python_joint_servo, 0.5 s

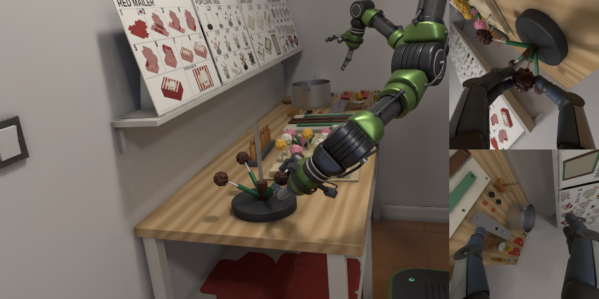R joints 37 -3 129 0 -107 0, 458 -505 309, 68 -52 -52, 41 -31 86, 126, tips 0 -75 146, 12 74 147, -12 74 147. L joints 65 20 58 50 -69 -157, 457 565 126, 64 -69 -35, 39 68 -62, 30, tips 0 24 145, 12 -23 146, -12 -23 146. Torso joints 799. Base. Camera 191 1496 507, 38 -88 -29, -92 -36 -12
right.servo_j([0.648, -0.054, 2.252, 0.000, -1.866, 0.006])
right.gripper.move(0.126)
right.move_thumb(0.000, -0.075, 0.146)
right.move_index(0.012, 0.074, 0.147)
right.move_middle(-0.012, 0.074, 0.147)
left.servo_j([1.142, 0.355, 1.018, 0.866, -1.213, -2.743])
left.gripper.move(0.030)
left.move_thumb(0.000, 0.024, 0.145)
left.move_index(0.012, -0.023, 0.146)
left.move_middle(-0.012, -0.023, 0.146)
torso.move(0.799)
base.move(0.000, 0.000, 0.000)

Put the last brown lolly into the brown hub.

right.servo_j([0.646, -0.052, 2.249, -0.001, -1.866, 0.007])
left.servo_j([1.119, 0.355, 0.991, 0.873, -1.179, -2.757])
left.gripper.move(0.016)
left.move_thumb(0.000, 0.014, 0.142)
left.move_index(0.012, -0.014, 0.143)
left.move_middle(-0.012, -0.014, 0.143)
